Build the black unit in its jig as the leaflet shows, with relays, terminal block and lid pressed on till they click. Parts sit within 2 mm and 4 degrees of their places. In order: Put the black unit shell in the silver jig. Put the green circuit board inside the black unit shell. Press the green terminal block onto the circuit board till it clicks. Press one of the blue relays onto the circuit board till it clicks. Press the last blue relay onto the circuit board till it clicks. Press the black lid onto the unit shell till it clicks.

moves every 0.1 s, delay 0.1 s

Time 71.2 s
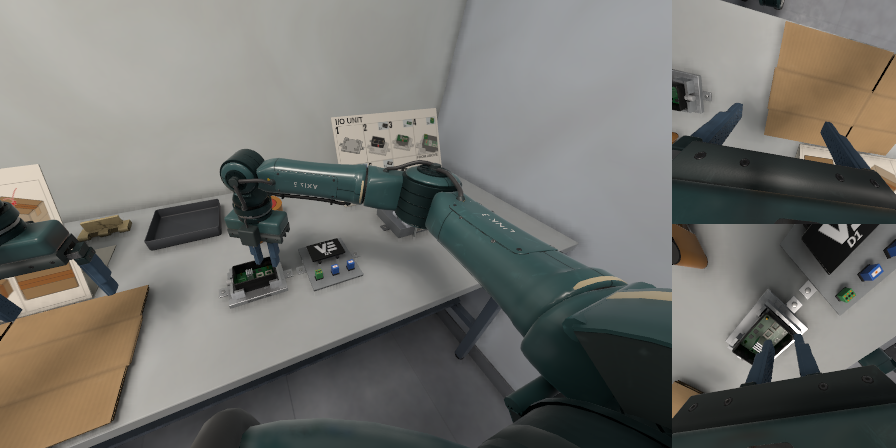C538 R462602343500600500600500494028e537551332 L394582304501600500407500463110e371528233

R517500502499464500500
R517501501499463500500
R517500501500463500500
R517500501500464500500
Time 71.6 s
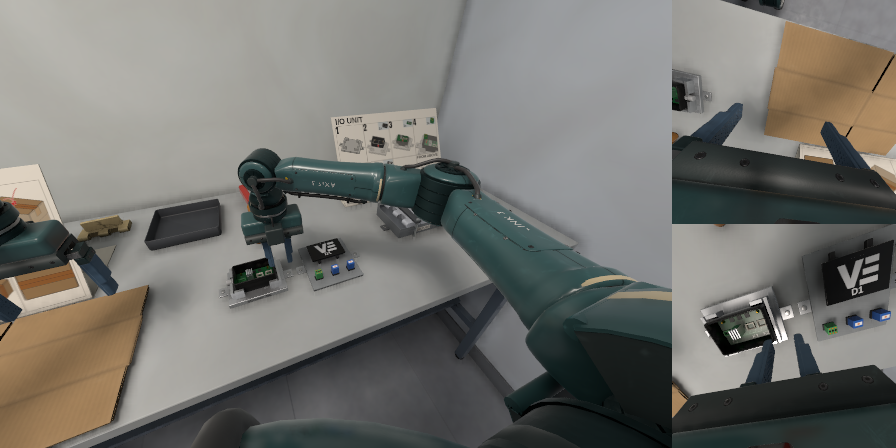C538 R470602344500600499589500545028e544551333 L394582304501600500407500462110e371528233

R517500501500464500500
R517500501499464500500
R518500502499463500500
R518501502500463500500
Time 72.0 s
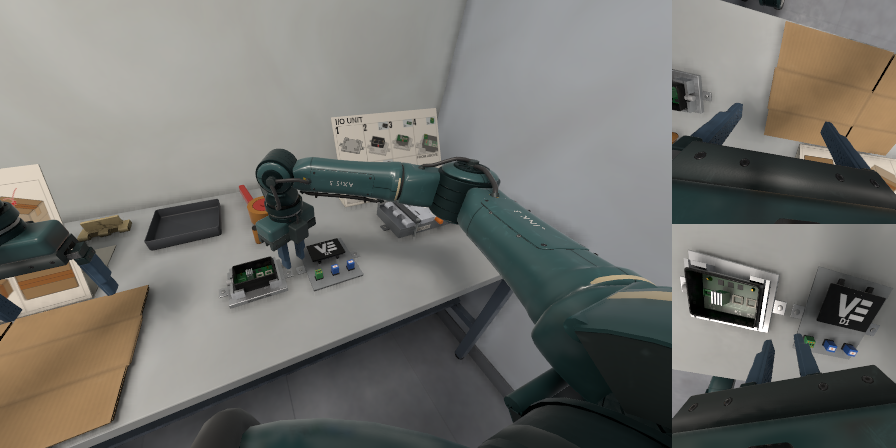C538 R476602344501600500560500580028e549550333 L394582304501600500407500462110e371528233

R517502501500464500500
R516503501500464500500
R516505501499464500500
R515507502499464500500
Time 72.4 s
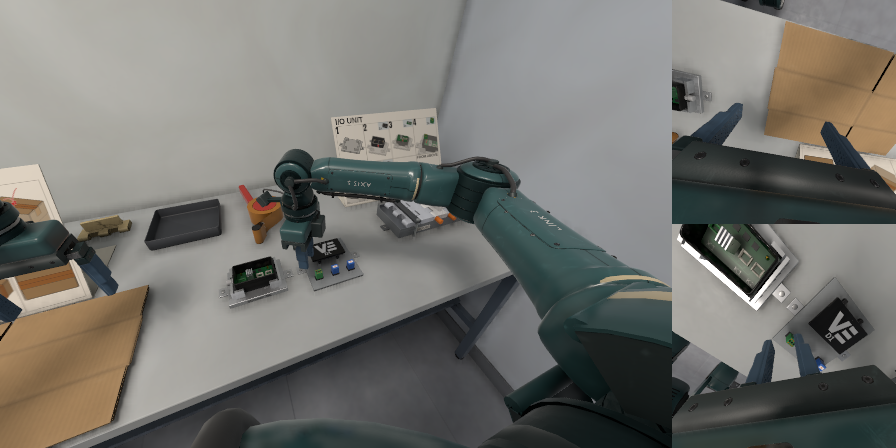C538 R484603345500600501505499600028e558550333 L394582304501600500407500463110e371528233

R513509501500467500500
R508510501500476500500
R504509500500486500500
R501506500500494500500
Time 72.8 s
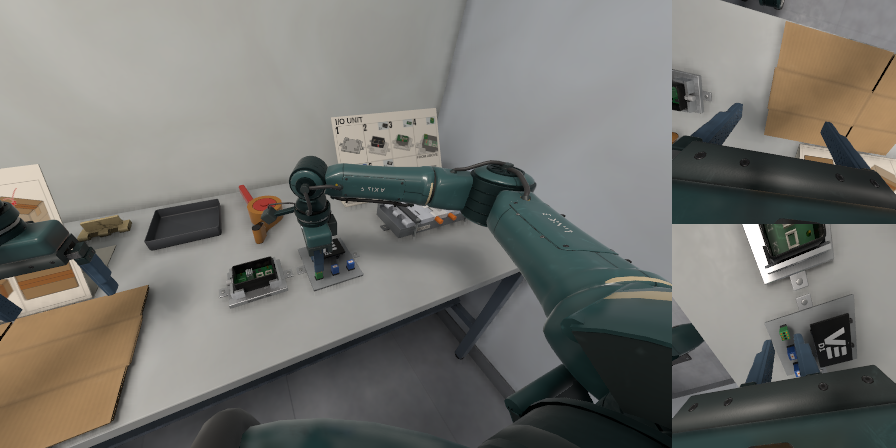C538 R488606345500600500465500594028e562552332 L394582304500600500407500463110e371528233

R500503500500498500500
hold
hold
hold
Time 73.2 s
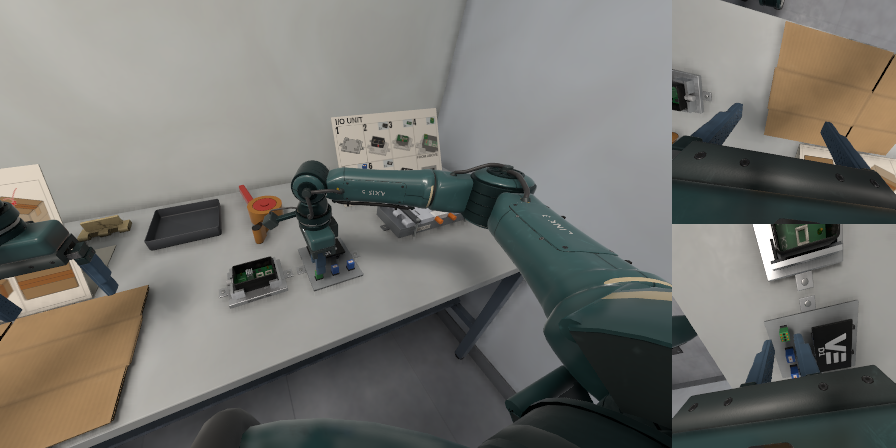C538 R488607345500600500462500593028e562552332 L394582304500600500407500463110e371528233

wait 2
R500508500500499500495
R500516501
R501518501
R501514501
R501509500
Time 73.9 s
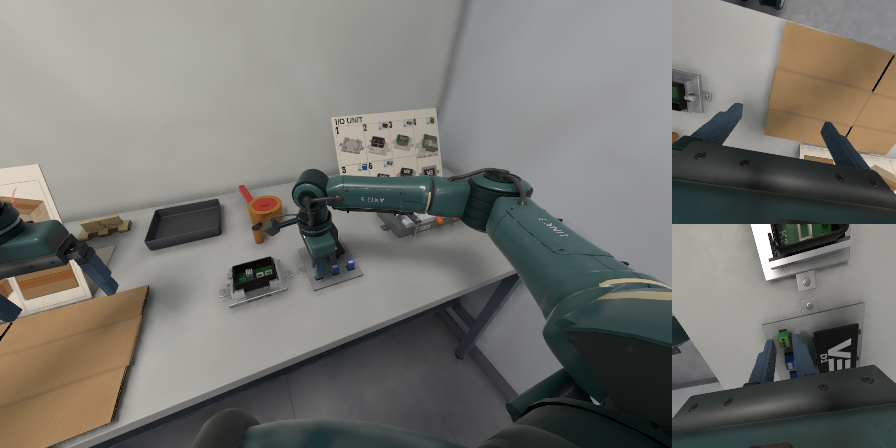C538 R488612345500600500461500592023e562554332 L394582304500600500407500463110e371528233

R500505500
hold
hold
R500500500500500500483
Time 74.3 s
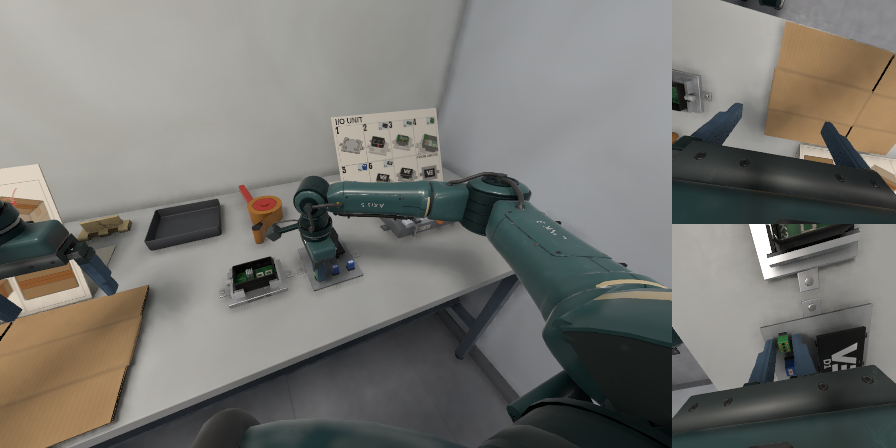C538 R488615345500600500461500592023e562555332 L394582304500600500407500463110e371528233

hold
hold
hold
R500498500
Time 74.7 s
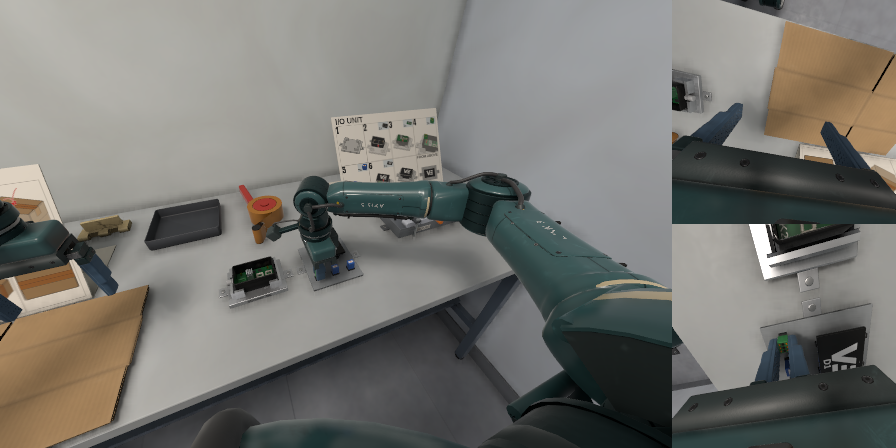C538 R488615345500600500461500592013e562555332 L394582304500600500407500463110e371528233

R500493500
R499486500
R496473500
R491463499
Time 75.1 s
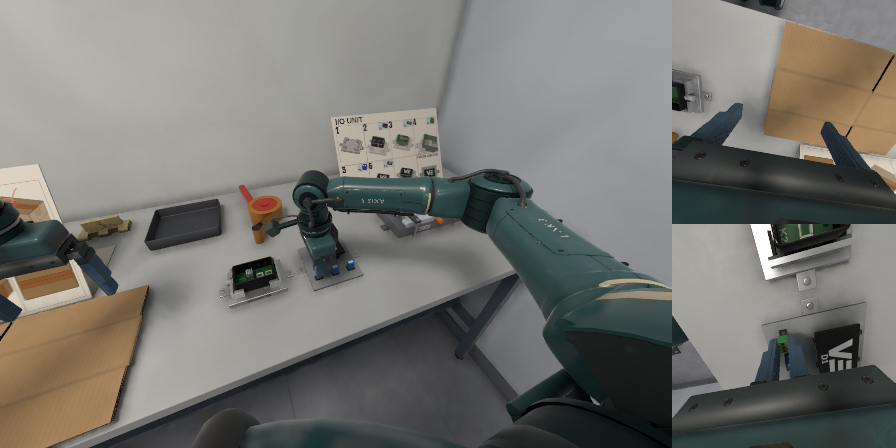C538 R488611345500600501462500592013e562554332 L394582304500600500407500463110e371528233

R477464497
R463473496
R453486494
R448494494
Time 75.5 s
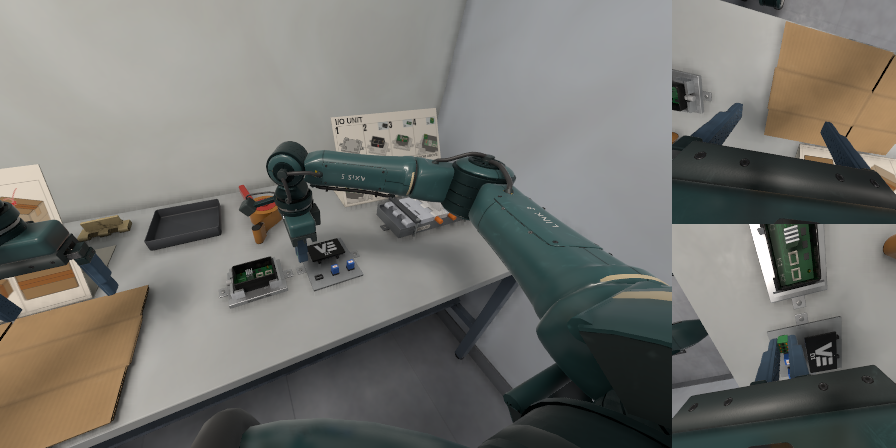C538 R477598344501600500461500592013e553548333 L394582304500600500407500462110e371528233

R447500494
R447501494
R449504494
R454507494
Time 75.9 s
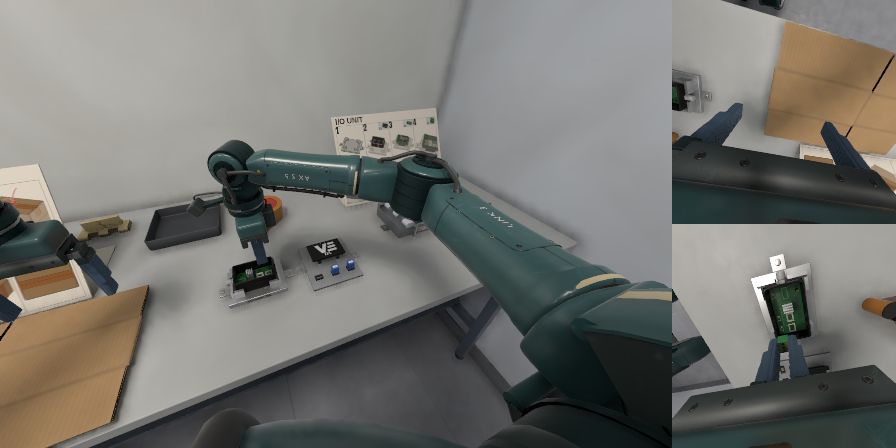C538 R455597341501600500462500592013e532547331 L394582304500600500407500463110e371528233

R469511497
R485513499
R496510501
R499505500
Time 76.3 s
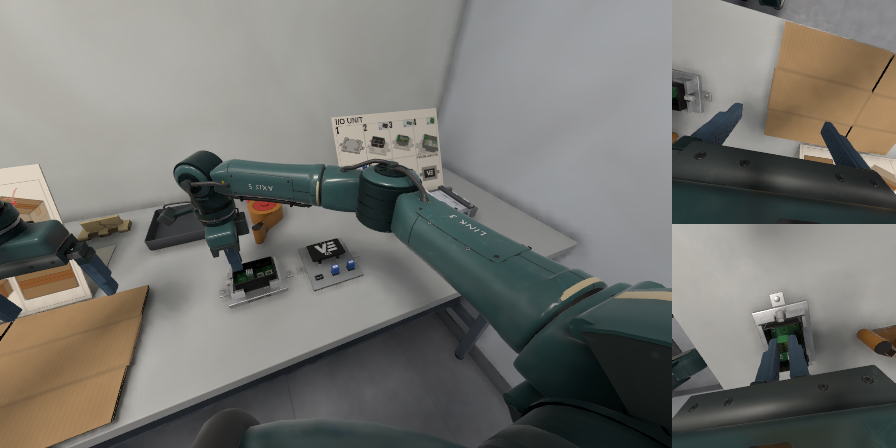C538 R444602340501600501461500592013e518548326 L394582304500600500407500463110e371528233

hold
hold
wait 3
R500505500
R500510500
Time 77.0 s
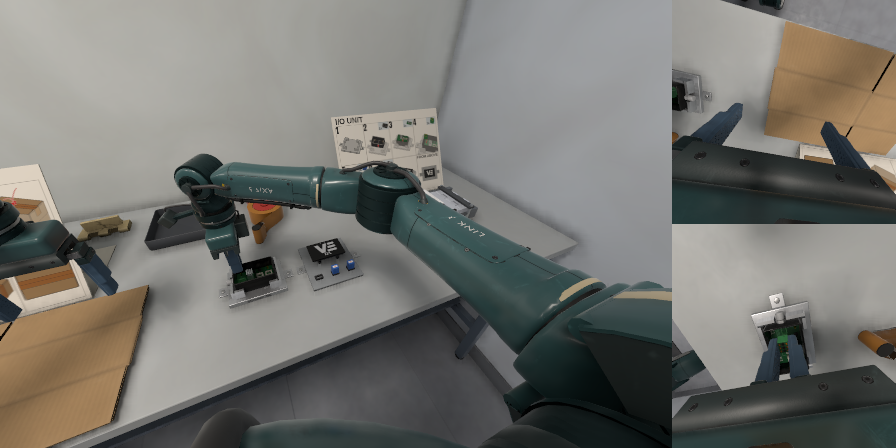C538 R444602340500600501461499592013e518549326 L394582304500600500407500463110e371528233

R500516500
R500518500
R500516500
R500511501
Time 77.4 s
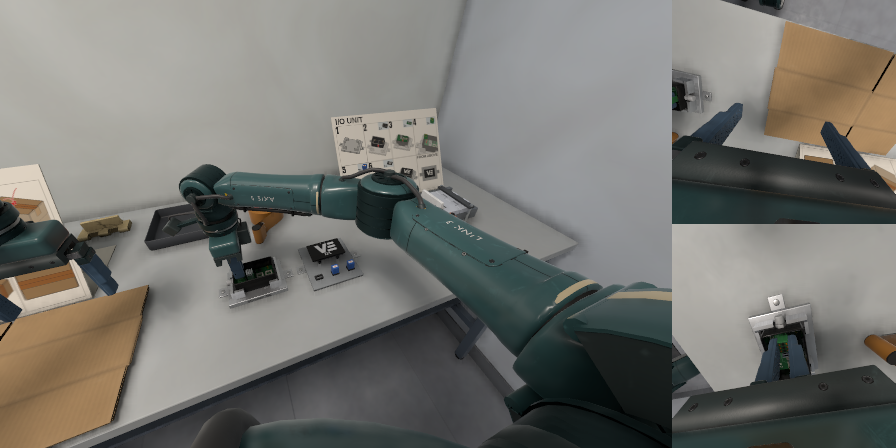C538 R444608340500600501461500592013e517552326 L394582304500600500407500462110e371528233

R500508500
R500508500
R501510499
R501512499
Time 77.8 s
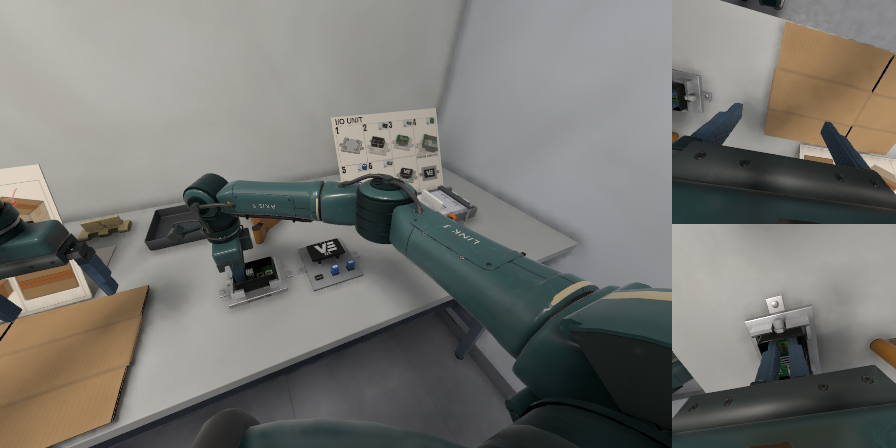C538 R444611340500600501461499592013e517553326 L394582304500600500407500462110e371528234

R501513499
hold
hold
R500506500
R500502500499500500510
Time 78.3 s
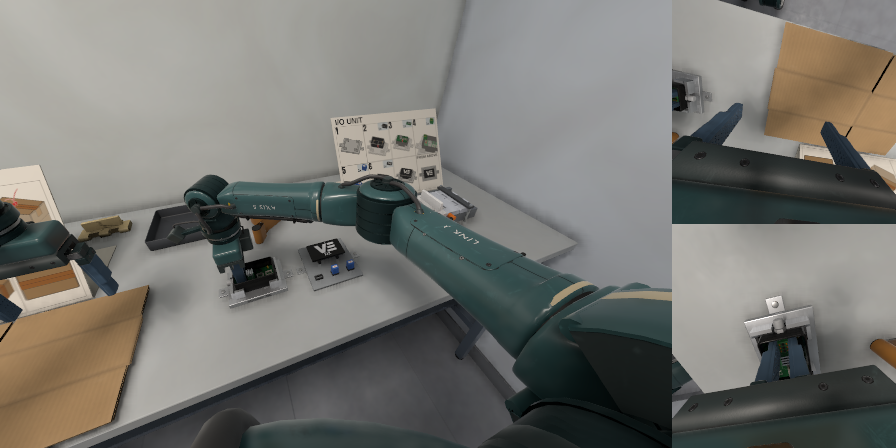C538 R444611341500600501461499592013e517553326 L394582304500600500407500463110e371528234

R500501500500500500509
R500500500500500500500
hold
R500498500
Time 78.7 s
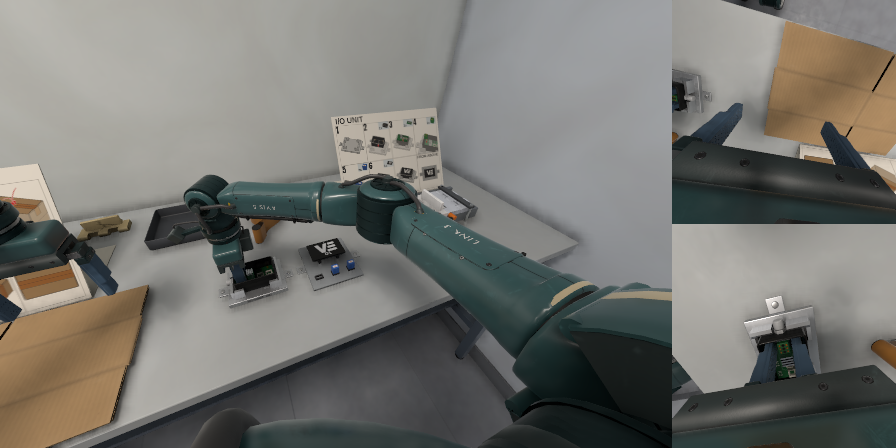C538 R444612340500600501461499592022e517553326 L394582304500600500407500462110e371527233

R501496501
R502493501
R501488501
R503483500
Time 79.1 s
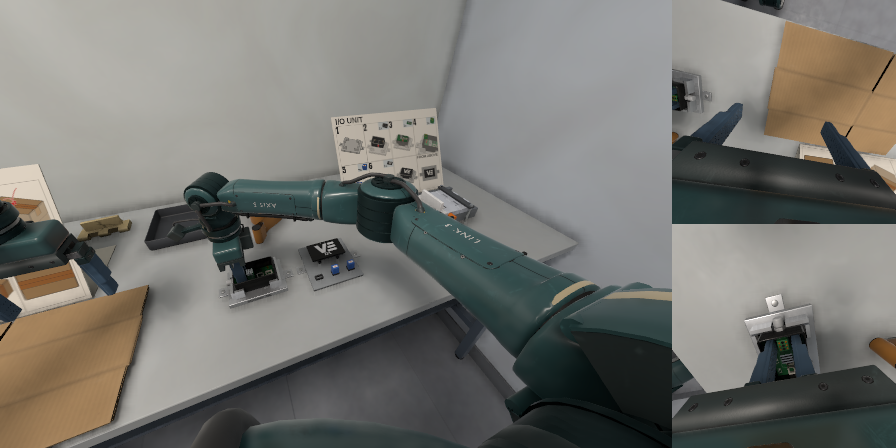C538 R444610340500600501461499592022e518553326 L394582304500600500407500462110e371528233

R514480502
R529480505
R543487508
R551495509500500500507
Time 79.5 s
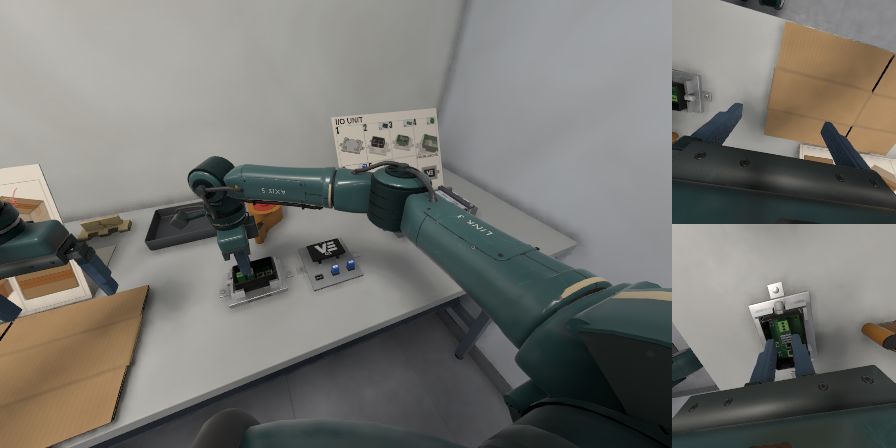C538 R450603341500600501461499592022e524549329 L394582304501600500407500463110e371528233

R555500509
R555500509
R555500509
R555501509
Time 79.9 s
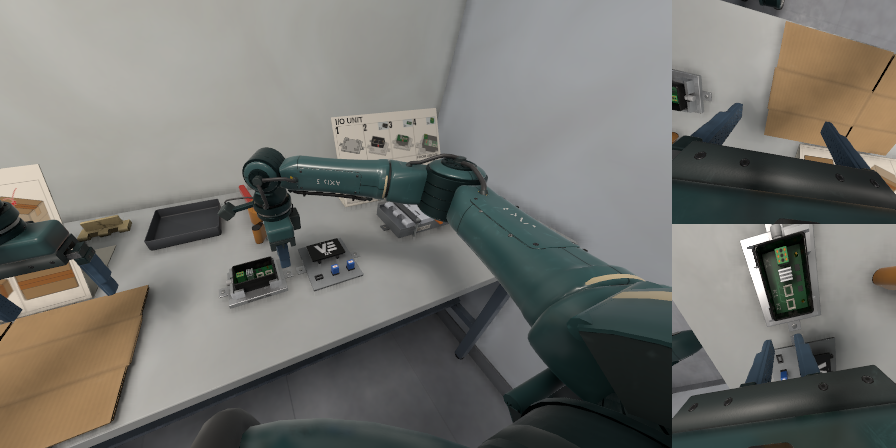C538 R472601345500600501461499592029e546549333 L394582304501600500407500463110e371528233

R554505509
R548510508
R532514505
R515514502
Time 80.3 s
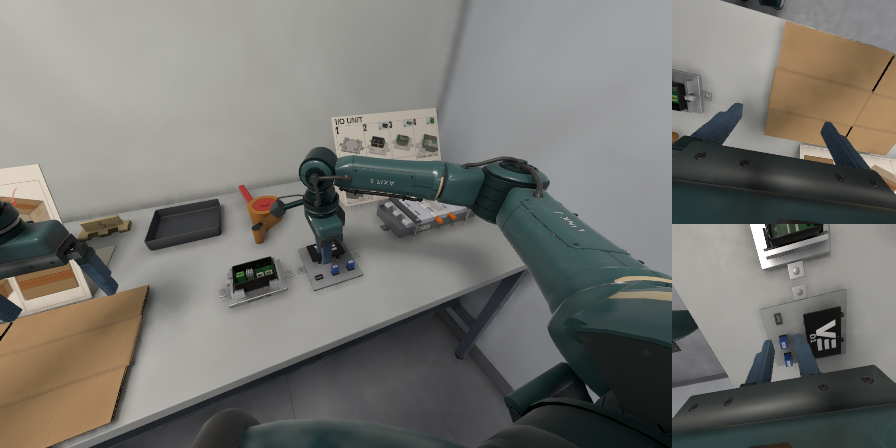C538 R496604349500600501461499592029e569551331 L394582304501600500407500463110e371528233

R504510501499500499500
R501505501
hold
hold
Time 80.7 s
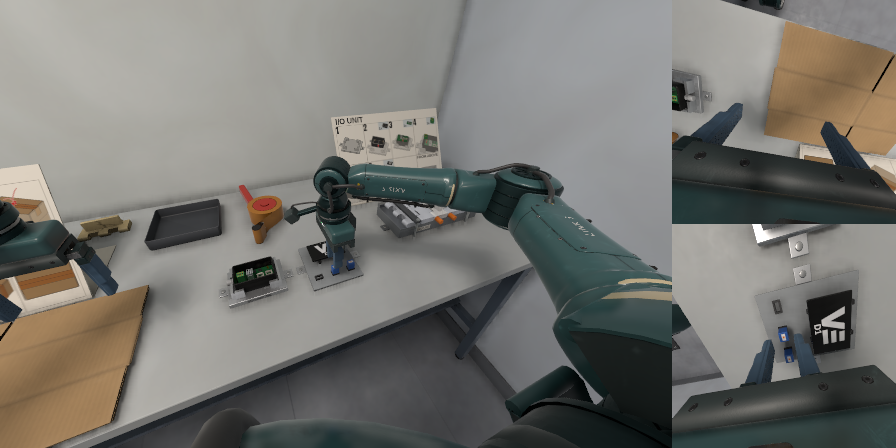C538 R498607349501600500461500592029e570552331 L394582304501600500407500462110e371528233

R500500500
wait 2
R500508500500500500495
R500516500
R500519500
R501515500
